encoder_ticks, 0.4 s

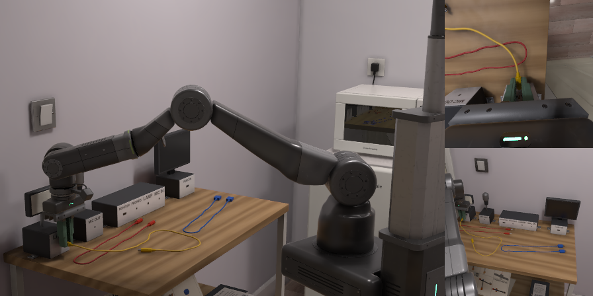R joints -54 72 33 0 75 32, 537 553 44, -1 0 -100, -38 92 0, 11. Torso joints 495. Base. Camera -968 1213 667, 77 -60 -22, -62 -79 1
1431,2869,2429,2052,2898,2407,11,495,0,0,2048

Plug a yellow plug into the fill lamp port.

1437,2893,2377,2050,2923,2402,0,495,0,0,2048
